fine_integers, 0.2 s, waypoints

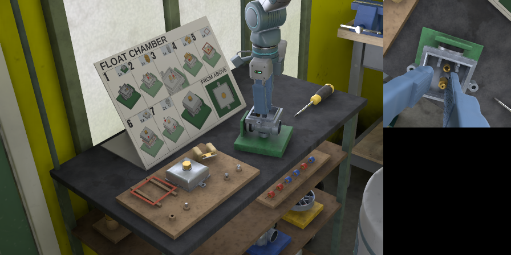R 510 -266 110, -1 0 -100, 18 -98 -1, 21. Base. Camera 19 759 745, 50 -69 -52, -83 -55 -7
51024,-26555,10996,-31234,-2832,95,2110,0,0,0

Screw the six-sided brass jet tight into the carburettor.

50983,-26628,11395,-31211,-2971,105,2110,-2,1,0
